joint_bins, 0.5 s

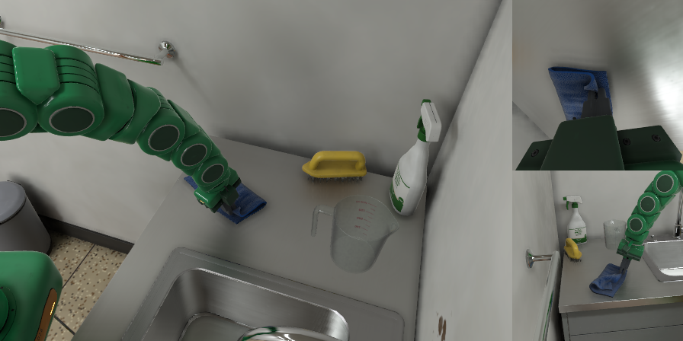R joints -26 7 9 28 -17 10 72, 589 247 25, 20 22 -96, -64 -71 -29, 3. Camera 637 -408 802, 2 71 -71, 100 -3 0

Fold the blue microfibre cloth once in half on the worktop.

128 128 128 128 128 128 128 60
